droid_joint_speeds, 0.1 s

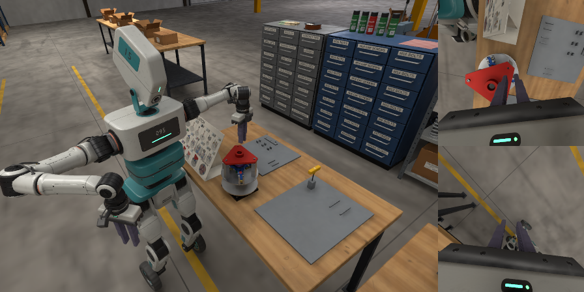R joints 129 66 -121 113 -75 89 -77, 399 -328 1028, 0 0 -100, -86 -50 0, 30. L joints 120 93 -96 129 -74 109 -132, 284 385 1056, 0 -1 -100, -15 99 -1, 19. Torso joints 384. Base. Camera 1042 -475 1789, -61 56 -56, 70 72 -5

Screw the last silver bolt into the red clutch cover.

[-0.02, 0.00, -0.01, 0.01, -0.02, -0.03, 0.01, 0.77, 0.75, 0.56, -0.85, -0.17, -0.53, 0.16, 0.75, 0.86, 0.012, 0.000, 0.000, 0.00]
